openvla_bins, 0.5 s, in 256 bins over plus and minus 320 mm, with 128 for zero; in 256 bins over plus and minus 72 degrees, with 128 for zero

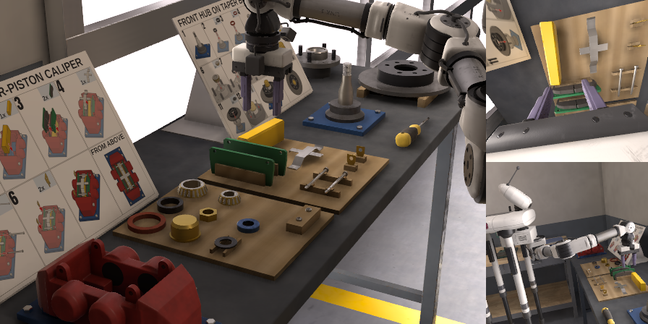R 38 -112 1602, 0 92 39, 90 17 -41, 56. Base. Camera 1536, 0 -92 -40

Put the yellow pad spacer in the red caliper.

126 131 150 129 138 133 129 128 128 128
